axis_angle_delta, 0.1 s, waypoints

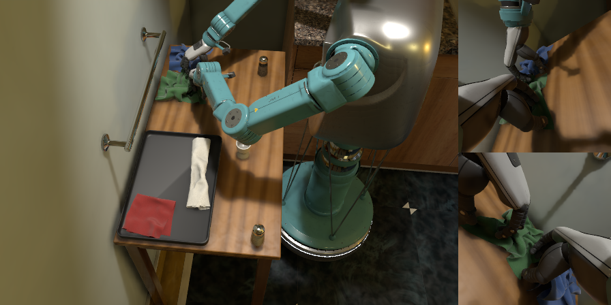R 610 -80 32, 3 2 -100, 88 48 3, 35, tips 15 22 125, 21 72 126, 4 72 125. L 551 16 32, 3 -2 -100, -77 64 -4, 36, tips 15 -22 124, 21 -72 125, 4 -72 125. Base. Camera 83 983 1107, 20 -56 -81, -94 -34 0

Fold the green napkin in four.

right position: -0.1 -0.1 -1.0; rotation: 0.04 -0.21 0.98 2.0; gripper: 3.4; thumb: 0.0 0.0 0.0; middle: 0.0 0.0 0.0
left position: -0.1 0.0 -1.1; rotation: 0.67 0.41 0.62 0.1; gripper: 3.4; thumb: 0.0 -0.1 0.0; index: 0.0 0.1 0.0
base: 0.0 0.0 0.0
